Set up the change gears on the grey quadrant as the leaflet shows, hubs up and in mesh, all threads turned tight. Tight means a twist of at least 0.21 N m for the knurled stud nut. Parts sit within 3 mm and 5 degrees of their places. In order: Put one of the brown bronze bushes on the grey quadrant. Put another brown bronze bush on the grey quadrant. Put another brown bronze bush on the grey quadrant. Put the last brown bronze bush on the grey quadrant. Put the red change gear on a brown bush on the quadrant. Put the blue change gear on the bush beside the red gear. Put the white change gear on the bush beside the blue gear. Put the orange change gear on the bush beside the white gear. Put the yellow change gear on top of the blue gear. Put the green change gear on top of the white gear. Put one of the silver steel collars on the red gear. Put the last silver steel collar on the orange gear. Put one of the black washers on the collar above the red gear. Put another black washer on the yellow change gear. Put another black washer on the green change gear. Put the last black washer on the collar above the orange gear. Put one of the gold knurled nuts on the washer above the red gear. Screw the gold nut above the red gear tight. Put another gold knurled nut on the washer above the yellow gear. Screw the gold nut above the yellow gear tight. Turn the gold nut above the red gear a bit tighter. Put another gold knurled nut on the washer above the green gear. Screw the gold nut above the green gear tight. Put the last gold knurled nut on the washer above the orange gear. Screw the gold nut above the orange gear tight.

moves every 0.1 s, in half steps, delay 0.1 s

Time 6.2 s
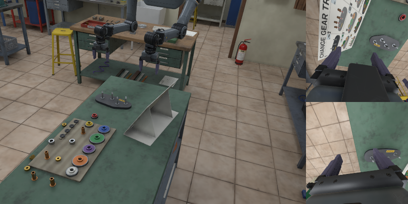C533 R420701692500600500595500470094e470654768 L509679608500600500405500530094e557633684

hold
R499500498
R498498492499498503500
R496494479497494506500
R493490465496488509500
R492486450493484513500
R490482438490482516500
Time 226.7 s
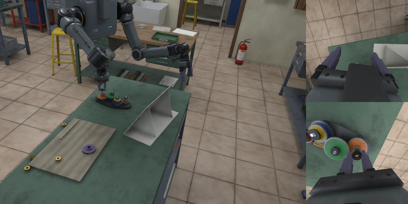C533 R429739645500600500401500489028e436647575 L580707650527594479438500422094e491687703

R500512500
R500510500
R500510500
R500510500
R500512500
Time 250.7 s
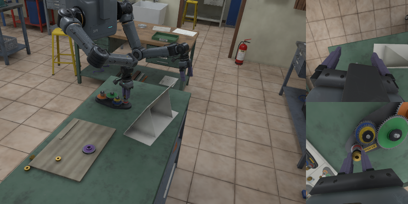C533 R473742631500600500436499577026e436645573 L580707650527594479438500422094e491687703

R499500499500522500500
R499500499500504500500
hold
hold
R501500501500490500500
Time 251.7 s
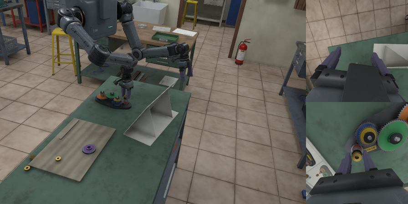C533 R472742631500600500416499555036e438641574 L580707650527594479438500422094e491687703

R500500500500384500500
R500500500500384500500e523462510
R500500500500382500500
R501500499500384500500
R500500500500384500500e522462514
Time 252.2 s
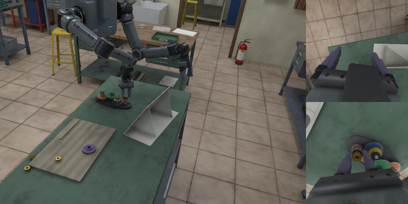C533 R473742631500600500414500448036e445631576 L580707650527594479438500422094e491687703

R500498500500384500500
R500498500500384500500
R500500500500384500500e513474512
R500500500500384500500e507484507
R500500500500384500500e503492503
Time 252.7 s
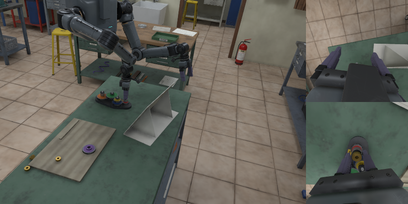C533 R473742630500600499509499400036e450622581 L580707650527594479438500422094e491687703

R500500500500384500500e499502499
R500500500500382500500e500498500
R500500500500382500500e501496501
R501500499500384500500e499502499
R500500500500384500500e499502499
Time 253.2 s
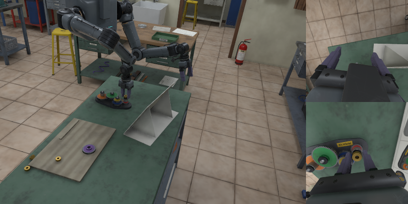C533 R473742631501600500594499465036e451621581 L580707650527594479438500422094e491687703

R500500500500384500500e500498500
R500500500500392500464
R500500500500434500500
R500500500499478501500
hold
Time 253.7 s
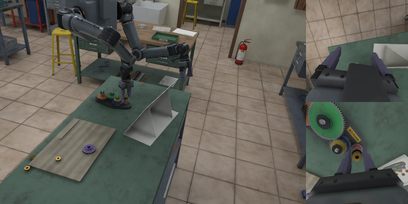C533 R473742630501600500583499556036e452619583 L580707650527594479438500422094e491687703

R501498501500500500500
hold
hold
R500500500
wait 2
R500500500500550500500
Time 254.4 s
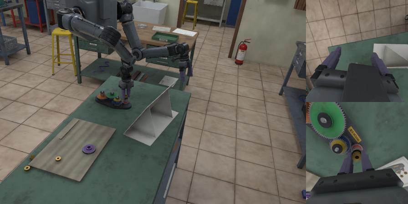C533 R473742631500600500582500557027e452619583 L580707650527594479438500422094e491687703

R500500500500600500500
R500500500501614499500
R500500500501616499500
R500500500500616500500
R500500500500616500500
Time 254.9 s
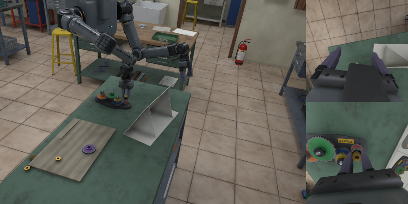C533 R472742631500600500595500468027e447627578 L580707650527594479438500422094e491687702

R500500500500616500500
R500500500500616500500
R500500500500618500500
R500500500500618500500
R500500500500616500500e483528495
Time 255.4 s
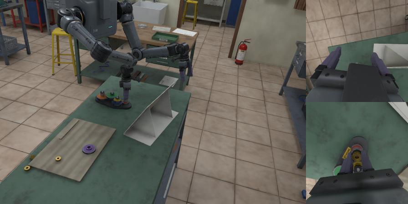C533 R472742631500600500512500401027e441638574 L580707650527594479438500422094e491687702

R500500500499616499500
R500500500499616499500
R500500500500616500500e490516499
R500500500500616500500e496504499
R500500500500618500500e501496499
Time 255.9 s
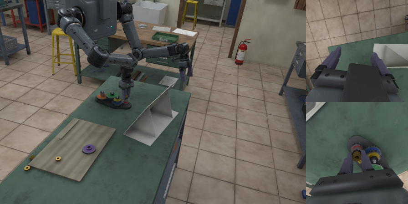C533 R472742631500600500416500445027e436645574 L580707650527594479438500422094e491687702

R500500500500618500500e499502499
R500500500500616500500e499500499
R500500500500616500500e496504499
R500500500500616500500e499500499
R500500500500616500500e496504499
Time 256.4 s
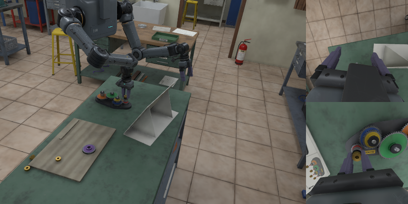C533 R473742631500600500414500552027e436646574 L580707650527594479438500422094e491687703

R500500500500608500510e500498497
R500500500500568500509
R500500500500524500500e503494500
hold
R500500500500490500500
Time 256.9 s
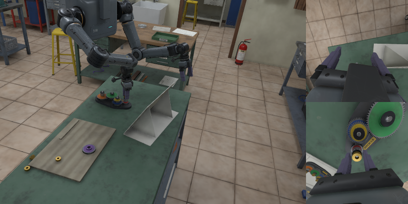C533 R473742631500600500462500593037e436645574 L580707650527594479438500422094e491687703

R500500500500450500500
R500498500500406500500
R501498499500386500500e521464503
R500500500500384500500
R500500500500384500500
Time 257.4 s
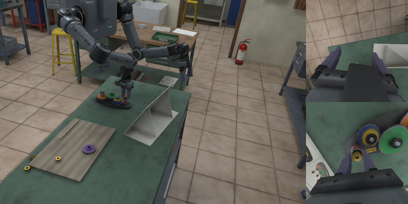C533 R473742630500600500411500545036e439640574 L580707650527594479438500422094e491687703

R499500501500384500500e522462506
R500500500500384500500
R500500500500384500500
R500498500500384500500e524460516
R501498499500384500500
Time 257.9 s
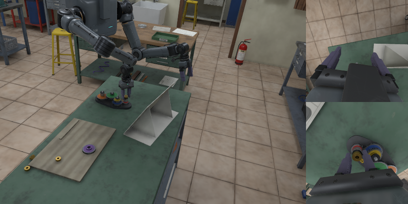C533 R472742631500600500420500440036e445631577 L580707650527594479438500422094e491687703

R501500499500382500500
R500500500500382500500e515474513
R499500501500384500500e510480509
R500500500500384500500e504490504
R500500500500384500500e500498500
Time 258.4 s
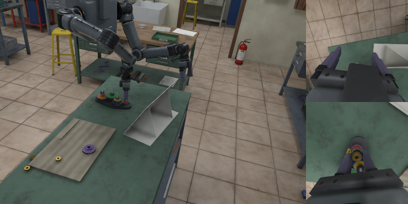C533 R472742631500600500520500402036e450622581 L580707650527594479438500422094e491687703

R500500497500384500500e500498500
R499500499500384500500e499500499
R500500500500384500500e497504497
R501500501500384500500e500500500
R500500500500384500500e500500500
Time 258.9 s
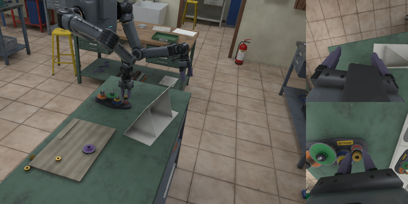C533 R473742631501600500597499475036e450621581 L580707650527594479438500422094e491687703

R500500500500384500500
R500500500500392500464
R501498501500432500500
hold
hold
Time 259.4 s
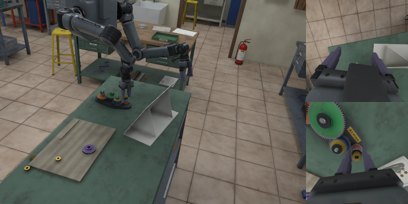C533 R473742631501600500582499557036e453617584 L580707650527594479438500422094e491687703

hold
R500500500500500500500
hold
hold
R500500500500550500500e477536472
R500500500500598500500
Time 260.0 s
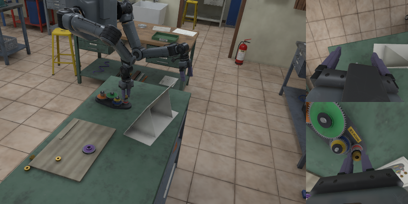C533 R473742631500600500585500553026e453617584 L580707650527594479438500422094e491687703

R500500500500614500500
R500500500500610500500
R500500500500582500500
R500500500500554500500
R500500500500542500500
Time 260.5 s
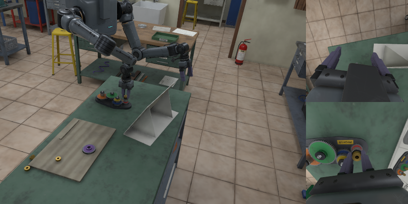C533 R472742631500600500594500465026e446629577 L580707650527594479438500422094e491687703

R500500500500538500500
R500500500500538500500
R500500500500544500500
R500500500500570500500
R500502500500594500500
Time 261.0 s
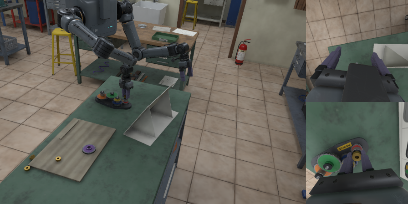C533 R472742631500600500570500429026e444633576 L580707650527594479438500422094e491687703

R500500500500580500500
R500500500500552500500
R500500500500540500500
R500500500500538500500
R500500500500538500500e499502499
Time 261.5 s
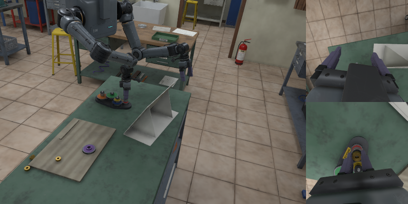C533 R472742631500600500517500401026e440639574 L580707650527594479438500422094e491687703

R500500500499538499500
R500500500499538499500
R500500500500538500500
R500500500500500500500
hold
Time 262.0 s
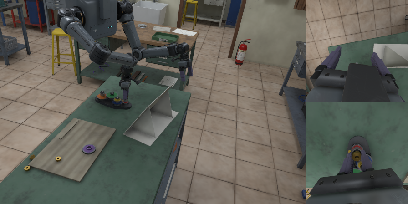C533 R472742631500600500484500401026e439641574 L580707650527594479438500422094e491687703

hold
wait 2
R500500500500504500500
R500500500500524500500
R500500500500546500500
R500502500500556500500
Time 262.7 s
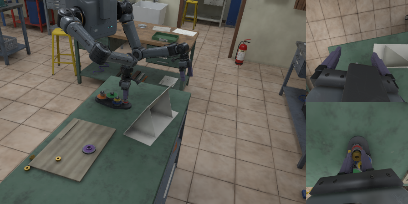C533 R472742631500600500483500401026e439641574 L580707650527594479438500422094e491687703

R500502500500554500500
R500502500500534500500
R500502500500512500500
hold
hold
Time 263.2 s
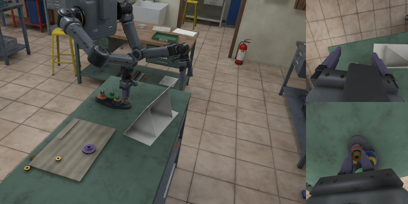C533 R472742631500600500449500414026e437644574 L580707650527594479438500422094e491687703

R500502500500500500512
hold
hold
hold
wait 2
R498488496
